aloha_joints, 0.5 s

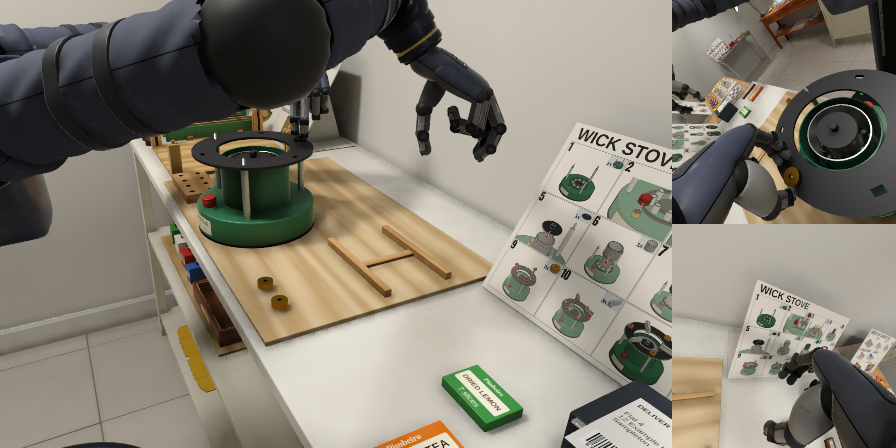R joints 117 50 -107 93 71 -87 81, 609 -331 261, 0 1 -100, 77 -64 0, 56, tips 15 11 124, 24 82 125, 6 82 126, -10 40 66, -21 39 60. L joints 90 18 -79 51 121 -95 -82, 593 67 188, 0 -1 -100, 50 87 -1, 34, tips 10 -25 123, 24 -74 126, 7 -74 126, -10 -40 62, -21 -39 56. Torso joints 631. Base. Camera 103 -832 479, 49 76 -43, 85 -53 2
[1.575, 0.306, -1.378, 0.895, 2.109, -1.650, -1.431, 0.36, 0.010, -0.025, 0.123, 0.024, -0.074, 0.126, 0.007, -0.074, 0.126, -0.010, -0.040, 0.062, -0.021, -0.039, 0.056, 2.048, 0.875, -1.864, 1.628, 1.243, -1.517, 1.407, 0.58, 0.015, 0.011, 0.124, 0.024, 0.082, 0.125, 0.006, 0.082, 0.126, -0.010, 0.040, 0.066, -0.021, 0.039, 0.060, 0.631, 0.000, 0.000, 0.000]

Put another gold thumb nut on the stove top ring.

[1.631, 0.398, -1.415, 1.249, 2.083, -1.364, -0.929, 0.45, 0.015, -0.017, 0.125, 0.023, -0.076, 0.126, 0.007, -0.076, 0.126, -0.010, -0.040, 0.065, -0.021, -0.039, 0.059, 2.050, 0.875, -1.862, 1.626, 1.245, -1.519, 1.403, 0.58, 0.015, 0.011, 0.124, 0.024, 0.082, 0.125, 0.006, 0.082, 0.125, -0.010, 0.040, 0.066, -0.021, 0.039, 0.060, 0.630, 0.000, 0.000, 0.000]
